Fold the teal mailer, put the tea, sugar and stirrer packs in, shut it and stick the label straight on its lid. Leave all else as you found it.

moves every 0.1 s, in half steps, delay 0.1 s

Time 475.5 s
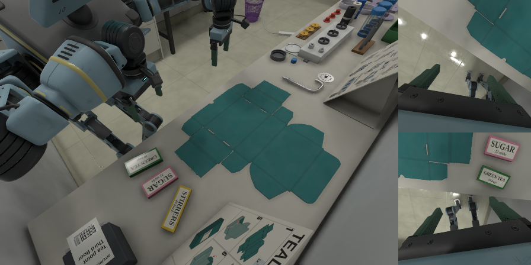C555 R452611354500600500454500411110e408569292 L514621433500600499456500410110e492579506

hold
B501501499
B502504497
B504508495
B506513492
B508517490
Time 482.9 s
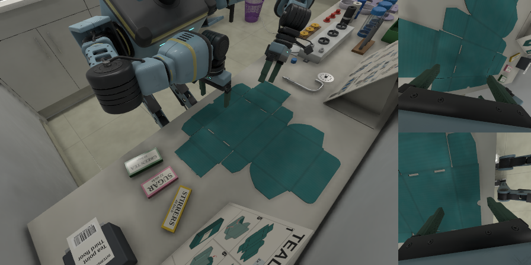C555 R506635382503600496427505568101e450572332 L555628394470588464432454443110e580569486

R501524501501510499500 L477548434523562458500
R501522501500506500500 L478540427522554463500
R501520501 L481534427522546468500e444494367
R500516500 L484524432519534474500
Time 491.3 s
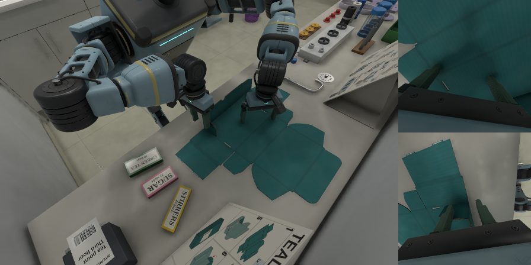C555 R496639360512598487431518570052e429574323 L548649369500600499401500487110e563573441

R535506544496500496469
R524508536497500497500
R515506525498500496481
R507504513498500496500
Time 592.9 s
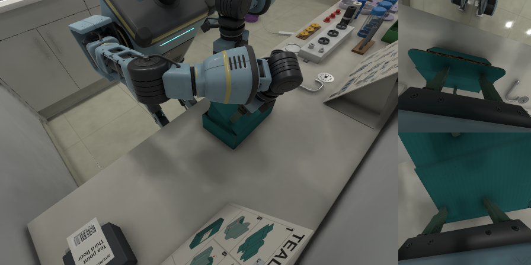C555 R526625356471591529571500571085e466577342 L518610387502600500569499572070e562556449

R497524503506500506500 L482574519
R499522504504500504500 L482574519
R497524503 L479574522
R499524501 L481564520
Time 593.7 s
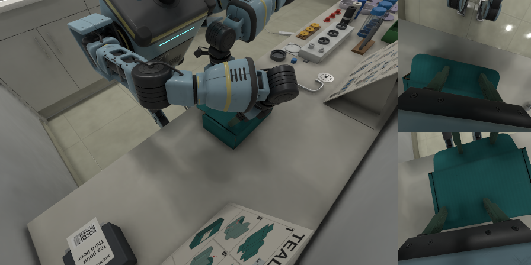C555 R526630357468589532571500571084e467580342 L511634393501600500568500573069e565567446

L515542487
L521538484
L524534481
L528524477
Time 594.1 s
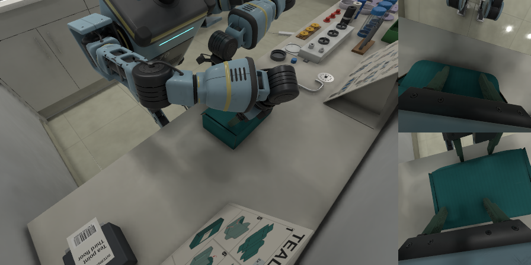C555 R526630357469589532571500570085e467580343 L513640391499600501570500572069e565571445

hold
R496520504500498503500 L508506497e496488499
L485494519
R496518504 L467478535
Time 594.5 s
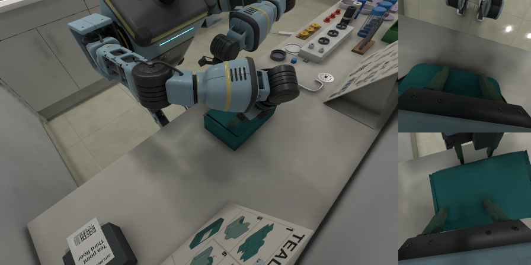C555 R526630356469590532571500570085e467580342 L512640392499600501570500572069e565570445

R496512504499498501500 L460458542
R503500497494498497500 L468456533
R519480483490498493500 L483474517
R540470464488498489500
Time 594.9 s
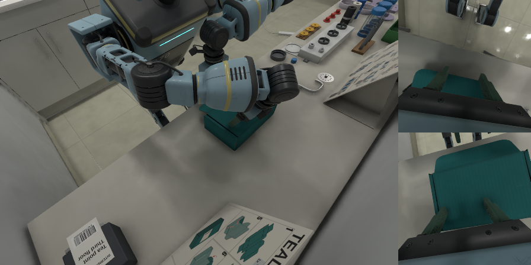C555 R528629355471591528571500571085e467578343 L506633399501600501569499573070e564564446

R554476452490498490500
R554498449491500492500
R547522456491500492500
R533538468491500492500
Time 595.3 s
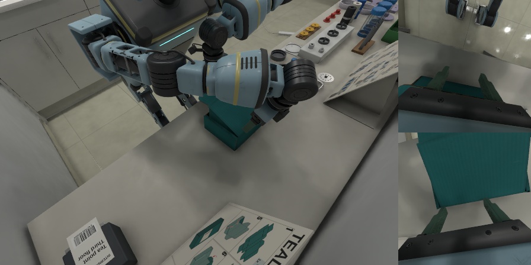C555 R538627345477595522570500571085e477579354 L506633399500600501569499573070e564564446

R517542483493500493500
R506536494
hold
R501506499
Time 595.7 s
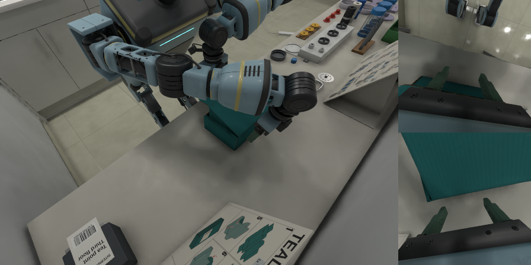C555 R540634343480596519570501571085e478583355 L506633399500600501569499573070e564564446

hold
hold
R490502510501502501500 L503482500500502500500
R482504516501504501500 L510468498500504500500
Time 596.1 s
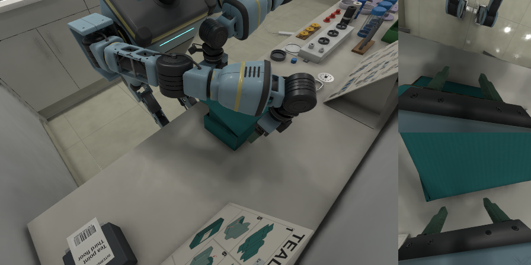C555 R540635344480596520571501571085e477583354 L506632399500600501569499572070e564564446

R485502510501504501500 L521472487
L529486475500502500500
L533496471
L532502470
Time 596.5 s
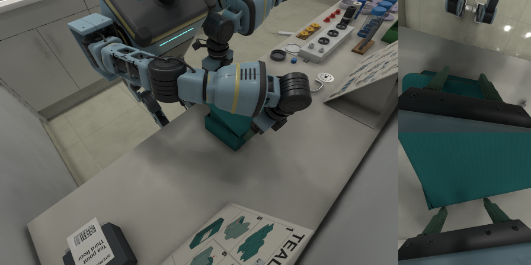C555 R538635345480596520572501569085e474582350 L511627395500600501571499571069e565563448

L533508465497500497500
L536512462493498493500
L536514462491498492500
L533512465490498490500
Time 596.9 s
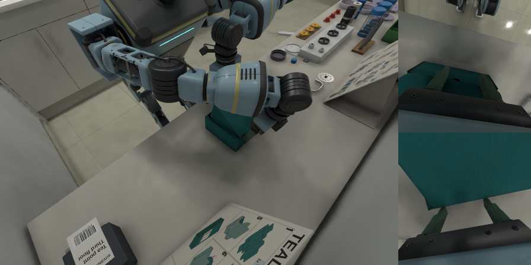C555 R538635345480596520572501569085e474582350 L518629388503600498571499571069e565565447

L528508471488498489500e496492499
R497498503501500501500 L519504480488500489500
R497490503506500506500 L510502490491500492500
R499482501512500511500 L503500497493500493500
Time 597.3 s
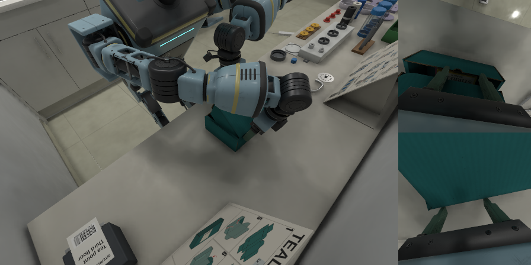C555 R538634345478595522572501569085e475582351 L522631383510599491571499571069e565564447

R490476513514500514500
R472468529516500515500
R459460541516498515500
R449456548516498515500e464472454
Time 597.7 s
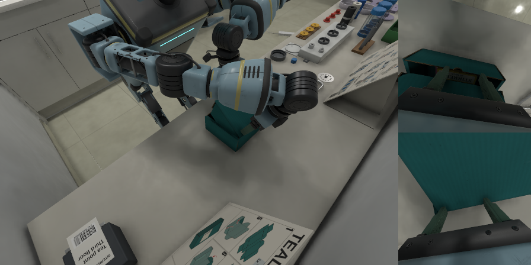C555 R533627350469589532572500569085e476581353 L522630383512599489571499571069e565563447

R456466544512500514500e467468465
R472492526507500510500e483482483
R486512514e488502489 L500500503
R492522509499498499500e487502485 L496498504
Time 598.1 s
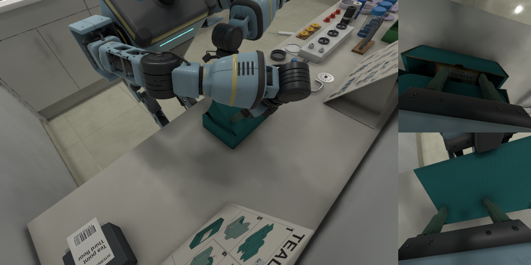C555 R527623356464585538573500569085e471577347 L522631384512599489571499570070e565563447

R492528509494498494500e481500479 L489494512499498499500
R493532507490500493500 L479492522
R494532506488500492500 L472486526501500501500
R496530502488498489500 L470484532504500504500
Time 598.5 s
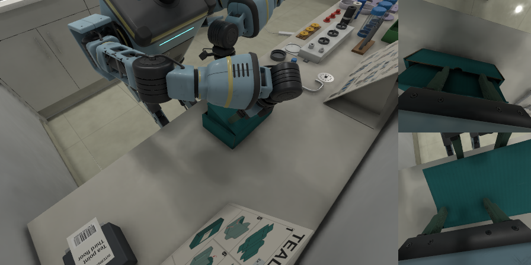C555 R525628358468589533572500569085e466576343 L518629388512599489571499571070e564562448

R499526499491498492500 L470472532506500506500
R499524499494500497500 L472460529507500507500
R501520499 L481466520506500506500
R501514499 L492484509
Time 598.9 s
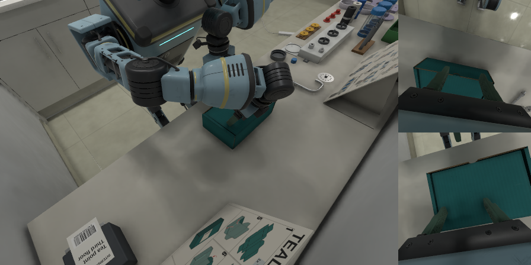C555 R525631358472591530572500569085e464576341 L512622394508599493571499571070e564558449

hold
hold
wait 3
L503502497
hold
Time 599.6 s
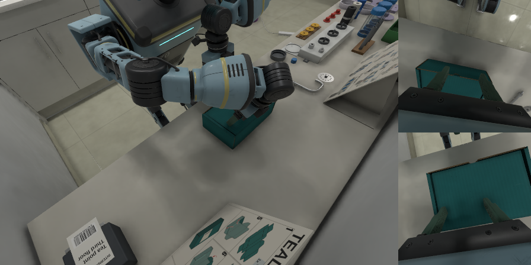C555 R525631358472591530572500569085e464576341 L512622394508599493571499571070e564558449

L501500499
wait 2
R498488496497498500500 L527496504501500501496
R491464495496496496493 L553490509503500503488
R469444489490486485500e450444474 L577484515504498504500
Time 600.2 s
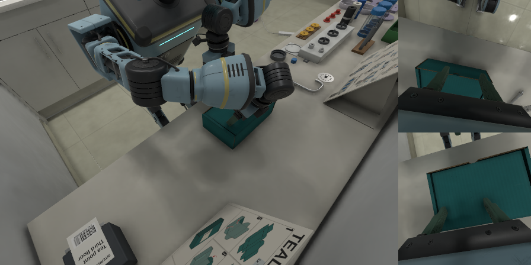C555 R525629358472592529571500570085e463574340 L516621394507600494571499571062e566559453

R442444483485476475483e411424460 L588480515504500504491
R422458478481470468500e386432452 L593484503504500504500
R413474475477464467500 L594490488504500504500
R407484470475462468500 L593496472504500504492e510512515
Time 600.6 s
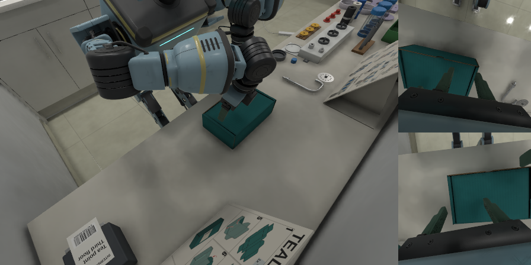C555 R511619354487598513557497582082e440561331 L535618396504600497570499571048e573563464

R401484461474458470487 L592498452504500504500
R400488449474456475500e363524464 L581502444503500503496
R405494434478456485500e373538473 L564506450503500503500
R409498422483458492500 L544504465
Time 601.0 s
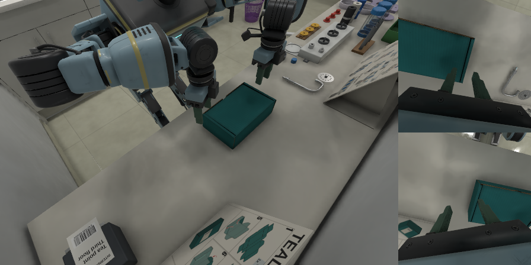C555 R490616345507599492529506596061e411563324 L553618387500600500571500571036e572566460

R413498417484460496500e384548494 L521502484
R413500417484462499495e393554503
R413502417484462499500e390550514
R414500416482462499500e393540525
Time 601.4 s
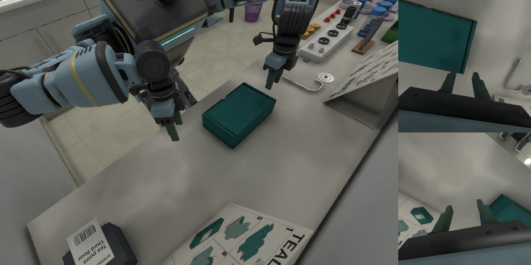C555 R471616328514598483500517599056e386574325 L557618383500600501571500571036e572566458

R414500416482462499500
R414500416482462502500
R414500416482462502500
R414500416480462500495 L501500499
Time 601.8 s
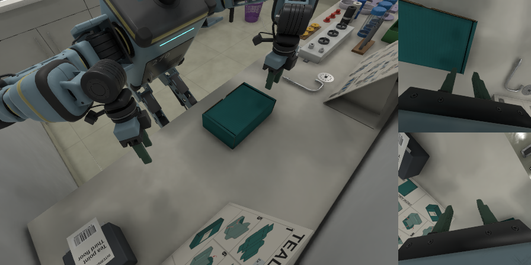C555 R453616310521595475473530591056e365583333 L557618383500600501571500571036e572566459

R413500417479464502500
R416502417476466502500
R416506417475470501500
R416512417472478492500
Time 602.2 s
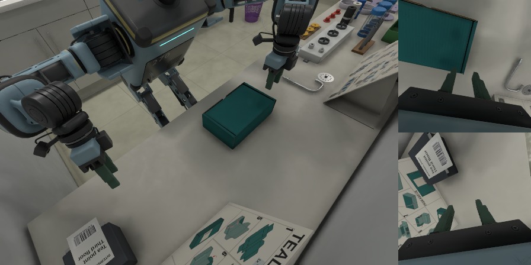C555 R434616292528590466451544575051e351590343 L557618383500600501571500571036e572566458

R420518421467486482500
R429522430467494480500e448534566
R445520445473498479500e464530552
R464514463481500485500e478522534
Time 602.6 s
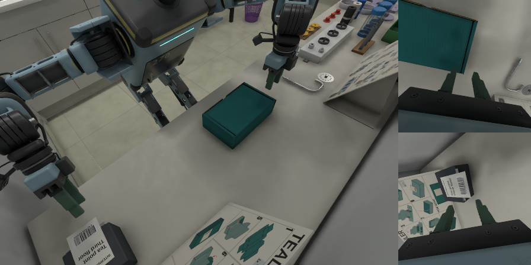C555 R417620276541576450451565559051e341597356 L557618383500600501571500571036e572566458

R484506482491500492500e490510516 L500500500
R496502496497500497500e497504506
R500500500
hold
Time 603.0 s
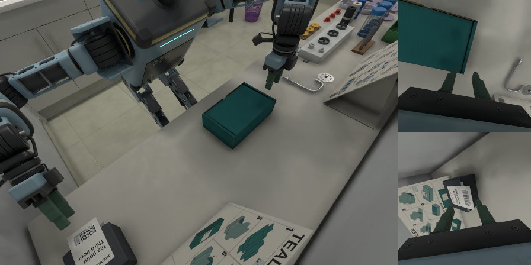C555 R414621272545571445455571554051e340598359 L557618383500600501571500571036e572566458

hold
hold
hold
L499498501
hold
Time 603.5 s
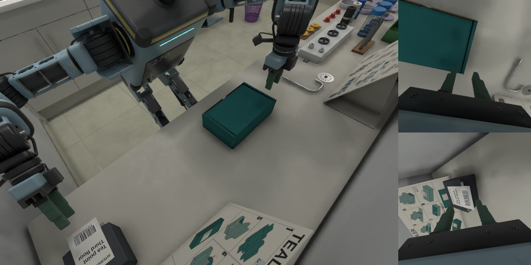C555 R414621273545571445455571554051e340598359 L557618383500600501571499571036e572566458

L500498500
hold
hold
R510516493500500500493
R518532484500500500484
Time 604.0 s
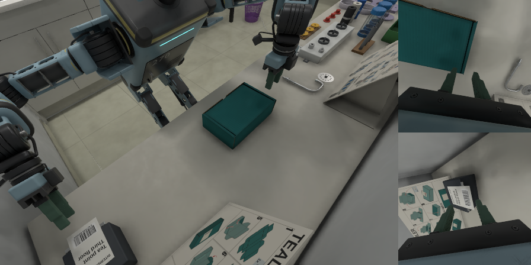C555 R415622272545571445455571554051e340598358 L557618383500600501571500571036e572566458

R522542480
R522540480500500500493
R518534484
R514524488500500500485
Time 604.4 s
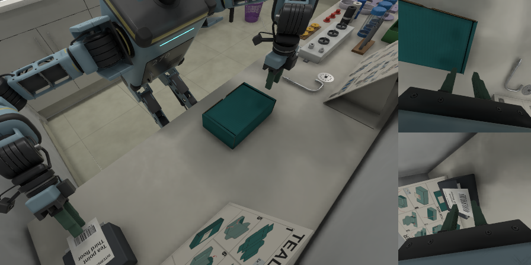C555 R418629269545571445455571554031e342596354 L557618384500600500571500571036e572566458

R511516488
R515496484497500500481
R515486484 L503504494
R511482488
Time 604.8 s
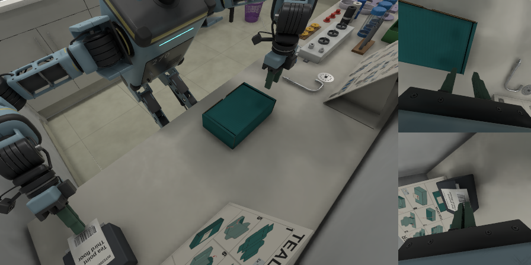C555 R420629267544571446454570554000e343595353 L557618383500600501570499571036e572566459

R500482497
R497486500
R500494500
R501494499
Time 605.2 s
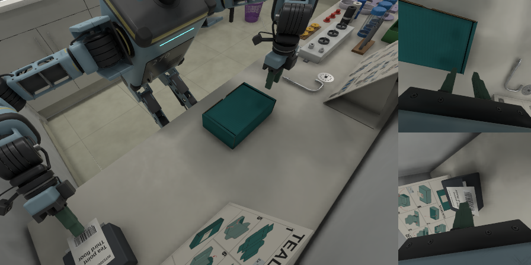C555 R420626267544571445454571554000e344595352 L557618383500600501571499571036e572566458

R506474494e507504493
R510454490
R515438484
R518432481
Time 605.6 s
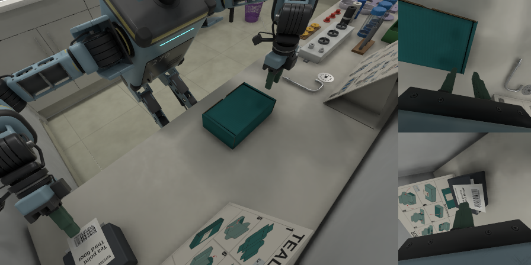C555 R422618265545571445455571554000e346594349 L557618383500600501571499571036e572566458

R514432483
R510438490
R504462496
hold
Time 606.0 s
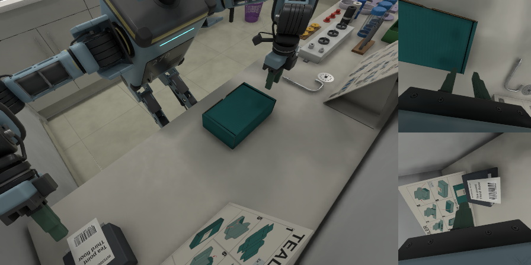C555 R424605262545571445454571554000e350591345 L557618383500600501571499571036e572566458

hold
R500500500
R499502501500500500510
R492514509
R483530517500500500523
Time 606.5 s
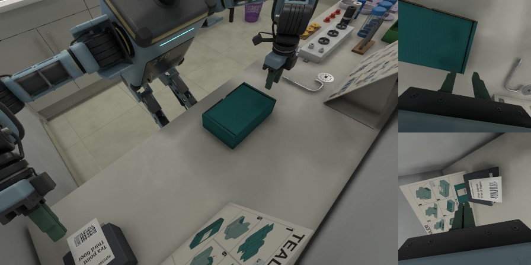C555 R423607263544571445454571554010e349592346 L557618383500600501571500571036e572566458

R475544526
R472554532501500499516e470530540
R470562535e467528543
R474564530e473520540
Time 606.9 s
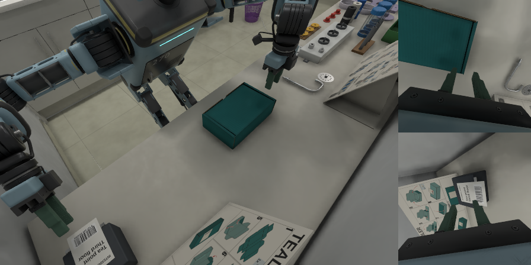C555 R418618269545571445455571554040e343597354 L557618383500600501571500571036e572566458

R489562512e486508520
R508550491499500499497e503498497
R515542481e511498486
R518530481
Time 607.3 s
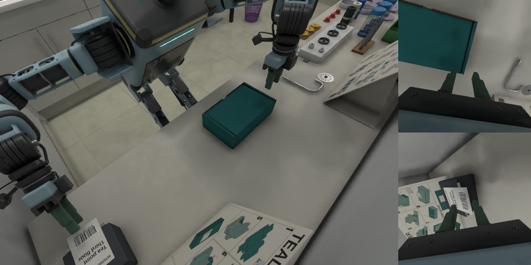C555 R418629269545570445455571554037e342597355 L557618383500600501571500571036e572566458

R515522484
R510514490501500501482
R504492493
R501476499500500500477
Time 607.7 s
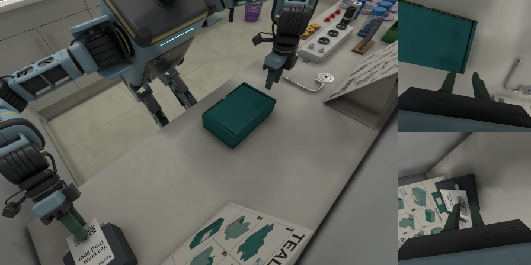C555 R420631267545571446455570555019e344596353 L557618383500600501571499571036e572566458

R500474500
R500480500
R499488501
R499490501
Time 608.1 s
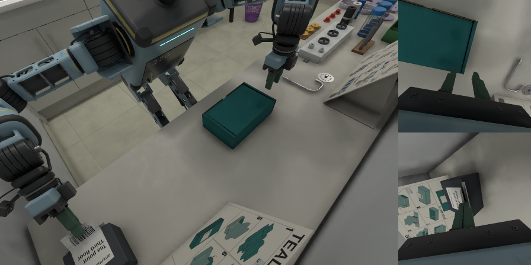C555 R420627267545571445455571555000e344596352 L557618383500600501571499571036e572566458

hold
hold
hold
R506476494
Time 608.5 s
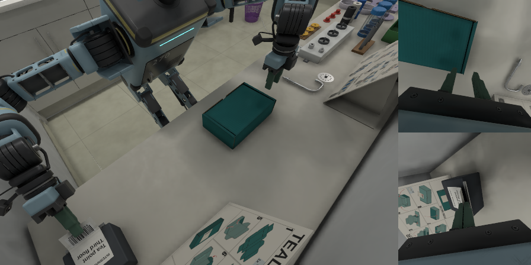C555 R420626267545571445455571555000e344596352 L557618383500600501571499571036e572566458

R511452486
R517438483
R518434481
R514432486
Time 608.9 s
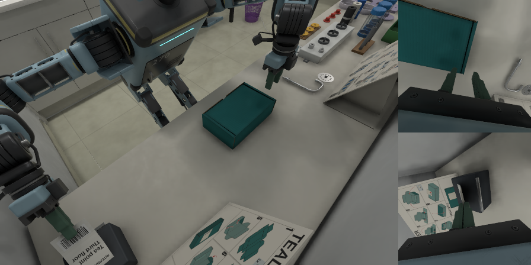C555 R423614263545571445455571555000e348593347 L557618383500600501571499571036e572566458

R508436488
R504460496
R501486499
hold
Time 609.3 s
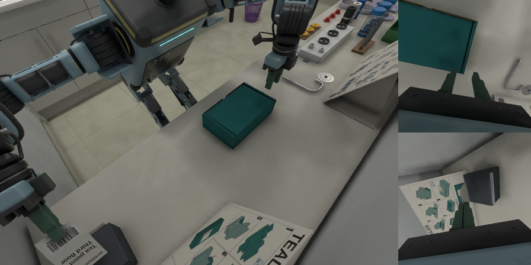C555 R424605262545571445455571555000e350591345 L557618383500600501571499571036e572566458

hold
hold
hold
hold
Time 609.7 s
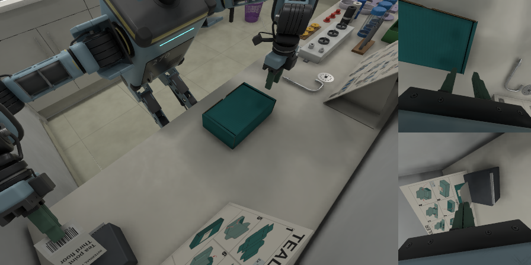C555 R424605262545571445455571555000e350591345 L557618383500600501571499571036e572566458

R500502500
hold
hold
hold
